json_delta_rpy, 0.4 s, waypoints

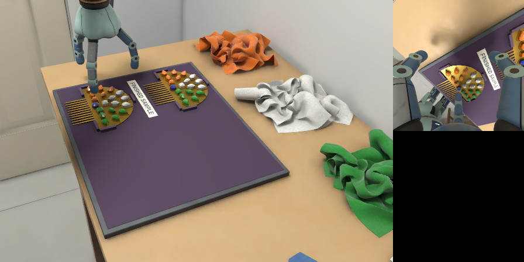R 449 402 860, 0 0 -100, 49 -87 0, 127, tips 0 -72 147, 61 35 147, -62 36 147. Base. Camera 278 -388 1335, 36 69 -63, 90 -43 3

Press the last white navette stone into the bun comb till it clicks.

{"arm": {"position": {"x": -1.1, "y": -20.8, "z": 0.0}, "rotation": {"roll": 0.0, "pitch": 0.0, "yaw": 3.4}, "grip": 0.82, "thumb": {"thumb_x": 0.0, "thumb_y": 4.9, "thumb_z": 0.0}, "index": {"index_x": -5.2, "index_y": -3.1, "index_z": 0.0}, "middle": {"middle_x": 4.0, "middle_y": -2.6, "middle_z": 0.0}}}
